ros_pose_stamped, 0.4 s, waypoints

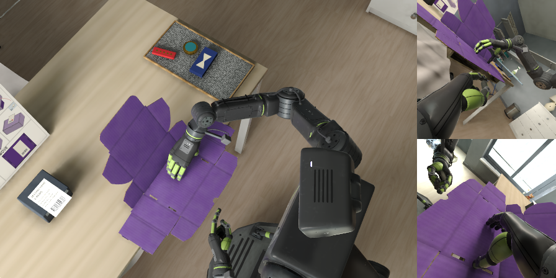R 448 -105 796, 2 1 -100, 12 99 2, 87, tips 15 -5 125, 21 98 125, 4 98 125, -12 99 122, -27 95 107. L 223 -12 748, -16 -98 -8, -98 17 -8, 0, tips 32 -78 94, 29 -110 121, 5 -40 64, -10 -38 58, -22 -37 55. Base. Camera 159 422 2306, 16 -39 -91, -89 -46 4
right_pose: {position: {x: 0.4479, y: -0.1048, z: 0.7963}, orientation: {x: 0.058, y: 0.998, z: 0.007, w: 0.010}}
right_gripper: {position: 0.0874}
right_thumb: {thumb_x: 0.0151, thumb_y: -0.0048, thumb_z: 0.1246}
right_index: {index_x: 0.0206, index_y: 0.0976, index_z: 0.1250}
right_middle: {middle_x: 0.0041, middle_y: 0.0976, middle_z: 0.1251}
right_ring: {ring_x: -0.0123, ring_y: 0.0990, ring_z: 0.1218}
right_little: {little_x: -0.0274, little_y: 0.0949, little_z: 0.1070}
left_pose: {position: {x: 0.2225, y: -0.0125, z: 0.7479}, orientation: {x: 0.452, y: -0.580, z: 0.459, w: 0.499}}
left_gripper: {position: 0.0000}
left_thumb: {thumb_x: 0.0323, thumb_y: -0.0780, thumb_z: 0.0945}
left_index: {index_x: 0.0286, index_y: -0.1098, index_z: 0.1215}
left_middle: {middle_x: 0.0053, middle_y: -0.0401, middle_z: 0.0643}
left_ring: {ring_x: -0.0097, ring_y: -0.0380, ring_z: 0.0582}
left_little: {little_x: -0.0218, little_y: -0.0372, little_z: 0.0547}
base: {forward: 0.0000, left: 0.0000, turn_left: 0.000}

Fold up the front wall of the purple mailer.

right_pose: {position: {x: 0.4462, y: -0.1074, z: 0.7863}, orientation: {x: 0.058, y: 0.998, z: 0.008, w: 0.005}}
right_gripper: {position: 0.0865}
right_thumb: {thumb_x: 0.0143, thumb_y: -0.0035, thumb_z: 0.1241}
right_index: {index_x: 0.0206, index_y: 0.0977, index_z: 0.1249}
right_middle: {middle_x: 0.0032, middle_y: 0.0996, middle_z: 0.1260}
right_ring: {ring_x: -0.0123, ring_y: 0.0988, ring_z: 0.1218}
right_little: {little_x: -0.0281, little_y: 0.0985, little_z: 0.1057}
left_pose: {position: {x: 0.2512, y: -0.0155, z: 0.7550}, orientation: {x: 0.453, y: -0.580, z: 0.458, w: 0.499}}
left_thumb: {thumb_x: 0.0330, thumb_y: -0.0784, thumb_z: 0.0947}
left_index: {index_x: 0.0287, index_y: -0.1089, index_z: 0.1215}
left_middle: {middle_x: 0.0053, middle_y: -0.0400, middle_z: 0.0649}
left_ring: {ring_x: -0.0100, ring_y: -0.0373, ring_z: 0.0588}
left_little: {little_x: -0.0219, little_y: -0.0375, little_z: 0.0555}
base: {forward: 0.0000, left: 0.0002, turn_left: 0.000}
